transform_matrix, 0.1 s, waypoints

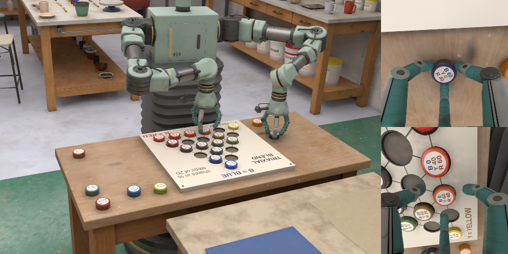R 339 20 49, 0 0 -100, -83 56 0, 73, tips 0 -45 147, 38 22 146, -38 22 146. L 406 302 21, 0 0 -100, -81 -58 0, 43, tips 0 29 147, 26 -15 146, -26 -15 147. Base. Camera 2012 -537 853, -87 26 -42, 27 96 4
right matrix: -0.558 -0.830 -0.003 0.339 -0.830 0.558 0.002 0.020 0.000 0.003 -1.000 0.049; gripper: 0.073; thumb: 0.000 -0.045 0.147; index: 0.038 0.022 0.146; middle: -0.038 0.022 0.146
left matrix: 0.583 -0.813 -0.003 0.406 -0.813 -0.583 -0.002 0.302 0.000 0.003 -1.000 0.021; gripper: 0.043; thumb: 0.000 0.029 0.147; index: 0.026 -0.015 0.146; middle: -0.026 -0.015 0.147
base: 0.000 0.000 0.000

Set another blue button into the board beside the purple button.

right matrix: -0.561 -0.828 0.003 0.346 -0.828 0.561 0.000 -0.033 -0.001 -0.002 -1.000 0.069; gripper: 0.077; thumb: 0.000 -0.047 0.147; index: 0.040 0.023 0.146; middle: -0.040 0.023 0.146
left matrix: 0.570 -0.821 0.003 0.408 -0.821 -0.570 -0.001 0.299 0.002 -0.002 -1.000 0.037; gripper: 0.025; thumb: 0.000 0.016 0.141; index: 0.008 -0.005 0.138; middle: -0.008 -0.005 0.138
